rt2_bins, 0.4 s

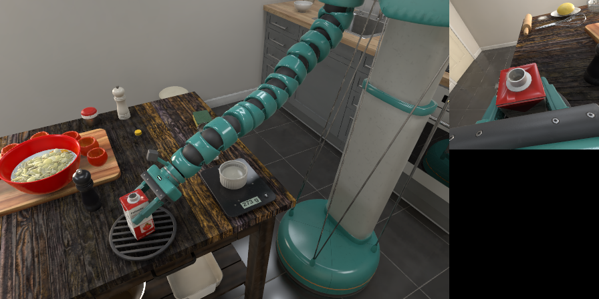R 955 78 102, 90 16 -41, 18 -98 0, 54. Camera 978 631 702, -36 -69 -62, -89 46 0

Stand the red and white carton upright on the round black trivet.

0 129 128 128 128 129 128 0
